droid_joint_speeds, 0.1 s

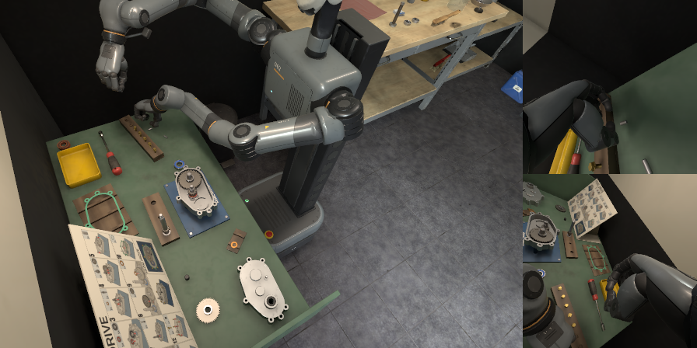R joints 61 90 -45 109 107 -62 -10, 583 -281 1094, 1 -1 -100, 72 70 0, 0, tips 17 39 107, 24 50 109, 6 44 69, -13 41 61. L joints 77 -6 -86 63 40 -43 35, 522 -328 862, 26 2 -97, -41 91 -9, 9, tips 17 -28 108, 26 -64 109, 6 -43 75, -13 -40 67. Torso joints 636. Base. Camera 678 600 1807, -37 -44 -82, -85 52 10

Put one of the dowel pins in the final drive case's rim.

[0.00, 0.00, 0.00, 0.01, -0.01, 0.00, 0.01, 1.00, 0.000, 0.000, 0.000, 0.000, 0.000, 0.000, 0.000, 0.000, 0.000, 0.000, 0.000, 0.000, 0.07, -0.05, -0.32, -0.16, 0.07, 0.30, 0.24, 0.91, 0.000, 0.000, 0.000, 0.000, 0.000, 0.000, 0.000, 0.000, 0.000, 0.000, 0.000, 0.000, 0.003, 0.000, 0.000, 0.00]
